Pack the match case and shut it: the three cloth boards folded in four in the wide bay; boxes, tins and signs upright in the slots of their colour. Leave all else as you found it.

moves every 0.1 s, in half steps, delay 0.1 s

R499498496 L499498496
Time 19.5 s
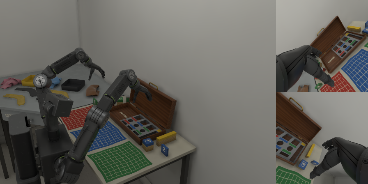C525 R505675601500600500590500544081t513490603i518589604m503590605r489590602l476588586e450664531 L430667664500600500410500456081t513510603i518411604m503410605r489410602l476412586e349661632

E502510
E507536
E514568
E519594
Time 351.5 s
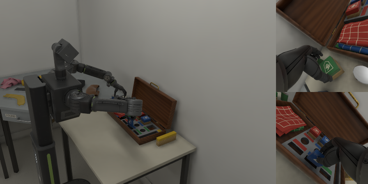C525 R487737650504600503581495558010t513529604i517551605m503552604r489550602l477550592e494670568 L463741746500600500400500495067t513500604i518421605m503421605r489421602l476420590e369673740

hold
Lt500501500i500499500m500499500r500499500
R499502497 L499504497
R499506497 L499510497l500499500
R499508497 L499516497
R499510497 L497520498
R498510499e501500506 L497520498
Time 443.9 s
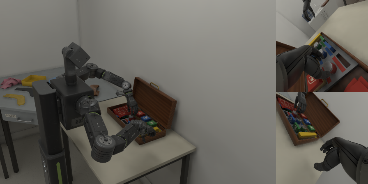C525 R514725576511598518551479583044t512512604i518567605m503568605r489568602l476569592e462676484 L488738673500600499450501587044t513489604i518433606m504432605r489432602l476430592e411672714

L491476496495464497500t500499500e471468512
L491478496495462497500e475468510
L491478496495462497500i499501500r500501500e476464508
L491478496496462495500e483458503
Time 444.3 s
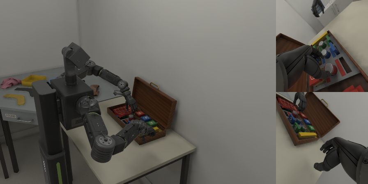C525 R514725576511598518551479583044t512512604i518567605m503568605r489568602l476569592e462676484 L486734673503600497431504573043t513488604i518433606m504433605r489432602l476431592e405665717

L492480497496470495500
L495488497497482498500
L496494499
hold
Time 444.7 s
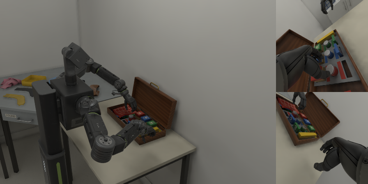C525 R514725576511598518551479583044t512512604i518567605m503568605r489568602l476569592e462676484 L486731672505600496423507563043t513488604i517434606m504433605r489433602l476431592e404661717

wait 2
L497498498
R497492501e502490501 L497492498e501492498
R497478501e502478501 L498478499e500478500
R497462501e502460501 L497462501e500462500
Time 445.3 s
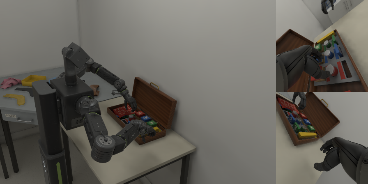C525 R514725576511598518551479583044t512512604i518567605m503568605r489568602l476569592e462676484 L486731672505600496422507563043t513488604i517434606m504433605r489433602l476431592e403661717

R498446499e502444501 L497446501e500446500
R498432499e500438500 L497432501e498438499
R498424499e500438500 L497424501e497434501
R497426501e500440500 L498428499e497436501
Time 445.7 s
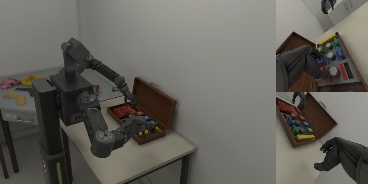C525 R514717576511598518551479583044t512512604i518567605m503568605r489568602l476569592e462668484 L486723672505600496422507563043t513488604i517434606m504433605r489433602l476431592e403653717

R497434501e502440501 L498436499e500440500
R497438501e502438501 L498438499e500440500
R497440501e502438501 L497440501e500442500
R498438499e502438501 L497438501e500440500
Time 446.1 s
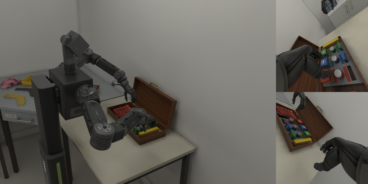C525 R514704576511598518551479583044t512512604i518567605m503568605r489568602l476569592e462656484 L486711672505600496422507563043t513488604i517434606m504433605r489433602l476431592e403640717

R497440498e502438501 L497440501e500440500
R497446498e502442501 L497446501e503444499
R497460501e504448501 L497460501e503454499
hold
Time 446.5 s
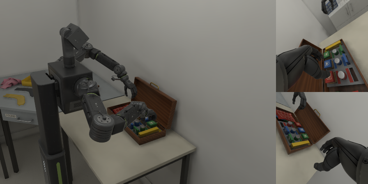C525 R514696576511598518551479583044t512512604i518567605m503568605r489568602l476569592e462648484 L486702672505600496422507563043t513488604i517434606m504433605r489433602l476431592e403632717

hold
L498496499
R497496501
hold
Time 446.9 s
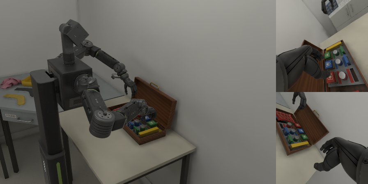C525 R514693576511598518551479583044t512512604i518567605m503568605r489568602l476569592e462644484 L486700672505600496422507563043t513488604i517434606m504433605r489433602l476431592e403629717

hold
hold
L508486506501484496500t500497500i500502500r500501500l500501500
L521474509498470492500t500492499i500504499m500502499r500502500l500503500
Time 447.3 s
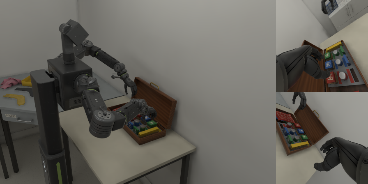C525 R514693576511598518551479583044t512512604i518567605m503568605r489568602l476569592e462644484 L486699672505600496422507562043t513488604i517434606m504433605r489433602l476431592e404629717

L529464510498460489500t500499500i500501500m500501500e509452489
L532462509498458489500t500494500i500504500m500503500r500502500e504466493
L532460509498456489500t500501500i501500500m500501500
L531460511497456491500t500497500i500502500r500502500l501502500
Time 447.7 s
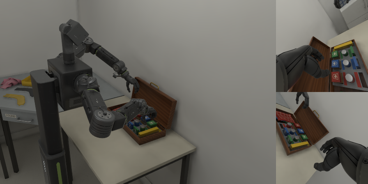C525 R514693576511598518551479583044t512512604i518567605m503568605r489568602l476569592e462644484 L491694674511599497411511544035t513483604i517437605m504435605r490435602l476434592e405623716

L533458512496454488500t500501500i501500500m500502500
L534460513496454488500i500501500r500502500
L534460513497454486500t500498500i500501500m500500501l500501500
L534460513497454486500t500492499i500504499m500501500r500502500l500502500
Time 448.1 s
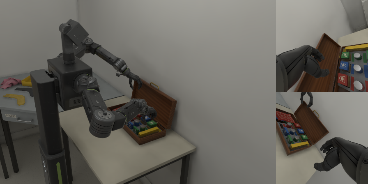C525 R514693576511598518551479583044t512512604i518567605m503568605r489568602l476569592e462644484 L498687676518598499403518517033t513483604i518438605m504437605r490437602l477435592e405625716

L536458511497454486500t500500501i500501500m499500500
L534458510496454488500t500496500i500503500m500503500r500502500l500502500e525504490
L534458510498454489500t500502500i500500501m500502500
L536462511498456489500t500497499i500501500m500501500r500502500l500502500
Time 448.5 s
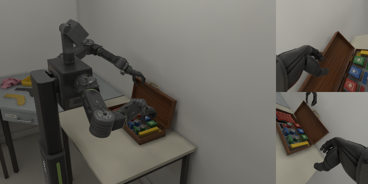C525 R514693576511598518551479583044t512512604i518567605m503568605r489568602l476569592e462644484 L503681678524597502403524494028t513479605i518441605m503438605r490439602l477437592e407627715

L539476516499462490500t500502500m500503500
L543492521501468491500t500501500i500501500
L548504525502474494500t500499500i500502500m500501500
L549508527503476495500t500492498i500505499m500501499r500501500l500501500
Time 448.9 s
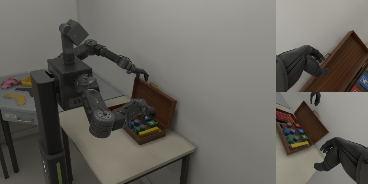C525 R514693576511598518551479583044t512512604i518567605m503568605r489568602l476569592e462644484 L512678682528596508408529472026t513480604i518442605m503441605r490441602l477439592e415628712

L549510527503478495500t500498500i500501500m500501500
L549508527503478495500t500494499i500503499m500503500r500501500e544510474
L550508526502478494500t500503501i500499500m500499500e546508470
L550510526502478494500t500503501i500499500m500501500r500501500l500501500
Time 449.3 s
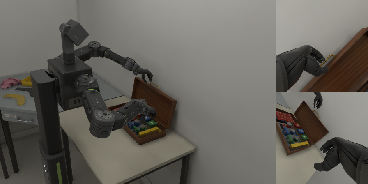C525 R514693576511598518551479583044t512512604i518567605m503568605r489568602l476569592e462644484 L521680686528595513413531461019t513474603i518445605m503442605r490442602l477440592e422630708

L549510527502478494500i500498501
L546510525503480495500
L531506518502486497500
L515502510502492497500
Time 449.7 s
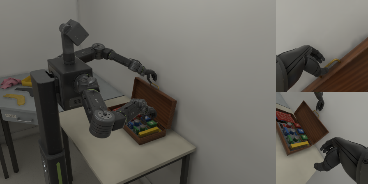C525 R514693576511598518551479583044t512512604i518567605m503568605r489568602l476569592e462644484 L528681690529594516419533452023t513478604i518443605m503442605r490442602l477440592e427632704

hold
hold
hold
hold
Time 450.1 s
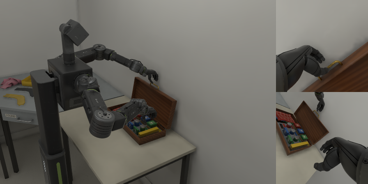C525 R514693576511598518551479583044t512512604i518567605m503568605r489568602l476569592e462644484 L529681691530594518420535451023t513478604i518443605m503443605r490442602l477441592e429633702

L501506503
L502514504
L504518505
L504520505
L503520502
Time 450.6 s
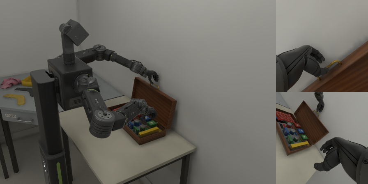C525 R514693576511598518551479583044t512512604i518567605m503568605r489568602l476569592e462644484 L530683691530594518420535451023t513478604i518443605m503443605r490442602l477441592e430634702

L503520502
L503518502
L502516504
L501514503
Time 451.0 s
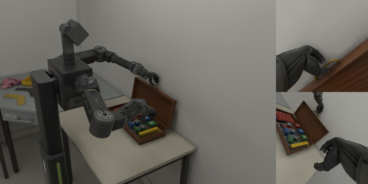C525 R514693576511598518551479583044t512512604i518567605m503568605r489568602l476569592e462644484 L531687692530594518420535451023t513478604i518443605m503443605r490442602l477441592e431636701

L499512504
L501512506
L502512504
Lm500500501
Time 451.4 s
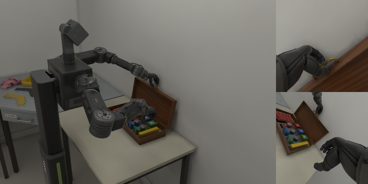C525 R514693576511598518551479583044t512512604i518567605m503568605r489568602l476569592e462644484 L532689692530594518420535451023t513478604i518443605m504444605r490442602l477441592e431638701

Lm500499501
hold
hold
Lm500497500
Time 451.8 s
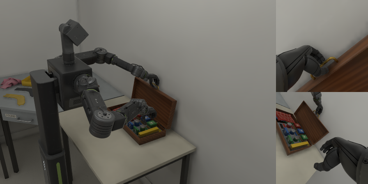C525 R514693576511598518551479583044t512512604i518567605m503568605r489568602l476569592e462644484 L532690692530593518421536451022t513478604i518443605m504445605r490442602l477441592e432638700

hold
Lt500498500i500502500m500501500r500503500l500503500
Lt501493499i500504499m500502500
Lt501489497i500506498m500503499
Lt501488497i500506498m500503499
Lt499501501i500501501m500500501r500502500l500502500
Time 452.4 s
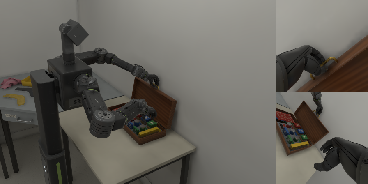C525 R514693576511598518551479583044t512512604i518567605m503568605r489568602l476569592e462644484 L532690692530594518420535451008t514469602i518448604m504449604r490445602l477443592e432639700

Lt499504501i500497501m500499500r500505500l500506500
Lt499500500i500499500m499500500r500505500
Lt500502501i500500501m500499500r500501500l500500499
Lt500500501i500501501m500501501r500501500l500500499
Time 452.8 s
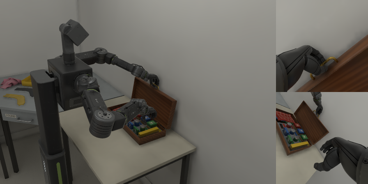C525 R514693576511598518551479583044t512512604i518567605m503568605r489568602l476569592e462644484 L532690692530594518420535451011t513471603i518447604m503449604r490450602l477448592e432638700

Lt500500501i500503501l500499500
Lt500496499i500502499m500502500
Lt501491497i500505498m500503499
Lt500498500i500503500m500502500r500502500l500503500
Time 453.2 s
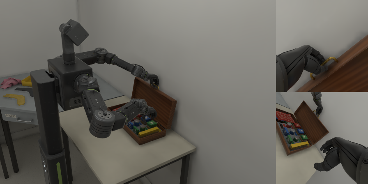C525 R514693576511598518551479583044t512512604i518567605m503568605r489568602l476569592e462644484 L533690692530594518420535451008t513470604i518450605m503450605r490450602l477447592e432638700

Lt500499500i500502500m500501500r500505500l500506500
Lt500495498i500503499
Lt501490496i499505498m500502499r500502499
Lr500503499
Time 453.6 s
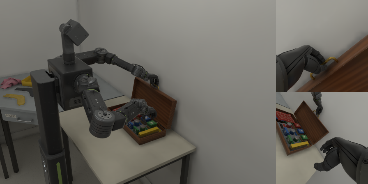C525 R514693576511598518551479583044t512512604i518567605m503568605r489568602l476569592e462644484 L533690692530594518420535451004t513469604i518452605m503451605r489452603l476453592e432638700

Lm500502499l500501500
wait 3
Lr501504498
hold
hold
Lr500503499
hold
L494496501
L494494501
hold
hold
L496496499e497510501
Le493540503
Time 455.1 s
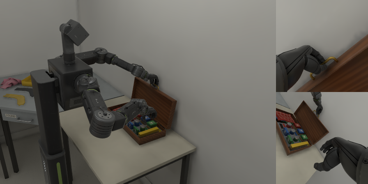C525 R514693576511598518551479583044t512512604i518567605m503568605r489568602l476569592e462644484 L532690692530594518420535451003t513468603i517453605m503452605r489452603l476454592e431638701

Le486574503
L496496499i500503499r501504498e485594497
Le487604487
Le489604476
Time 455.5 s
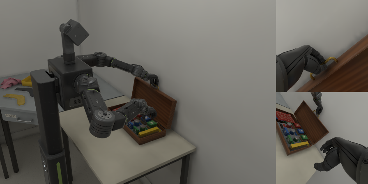C525 R514693576511598518551479583044t512512604i518567605m503568605r489568602l476569592e462644484 L532690692529594518420534451003t513468603i517453605m503452605r489452602l476454592e429652701

Lt501490497r501503499e492604466
Le495600456
Le498596446
Lm500501500e502592435
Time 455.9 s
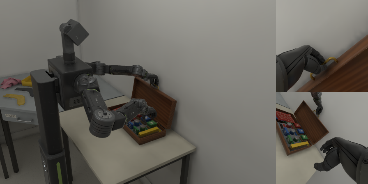C525 R514693576511598518551479583044t512512604i518567605m503568605r489568602l476569592e462644484 L532690692529594517420534451003t512468604i517453605m503452605r490452602l476454592e428664697

Le506586425
Le509576417
L491496499i500502499
L486496496
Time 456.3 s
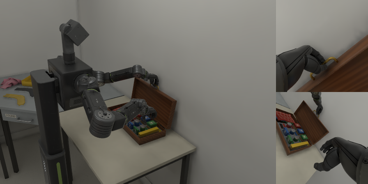C525 R514693576511598518551479583044t512512604i518567605m503568605r489568602l476569592e462644484 L532690692529594517420534451003t512468604i517453605m503452605r490452603l476454592e428679686

L479492491502498497500i500503499m500502499l500501500
L473492487502500497500e485510509
L468490484503500495500e478506519
L463490480503500495500e476506522
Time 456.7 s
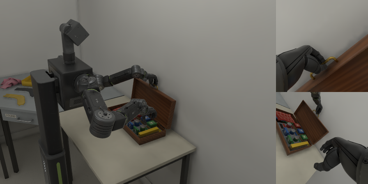C525 R514693576511598518551479583044t512512604i518567605m503568605r489568602l476569592e462644484 L530690691530594518420535451003t513468604i517453605m503452605r490452603l476455592e427683682

L458492477503500495500r500504498
L454492475503500495500
L451494473504500493500
L449496471503500492500r500503499e468530494
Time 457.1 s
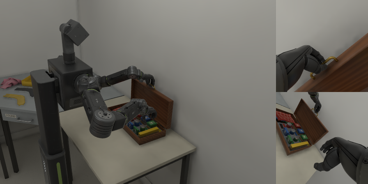C525 R514693576511598518551479583044t512512604i518567605m503568605r489568602l476569592e462644484 L523689687533592520422539452003t513468604i517453605m503452605r490452602l476455592e421686685

L448498470503500492500e466534490
L448500470504500493500
L448502470504500493500
L448504470504498493500
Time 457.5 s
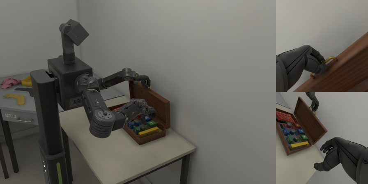C525 R514693576511598518551479583044t512512604i518567605m503568605r489568602l476569592e462644484 L517689683537590522423543453003t513468604i517453605m503452605r489452602l476455592e416691684

L448504470503498495500t500490497
L449506469503500495500
L448508470503500495500
L448512470503500492500t500490496
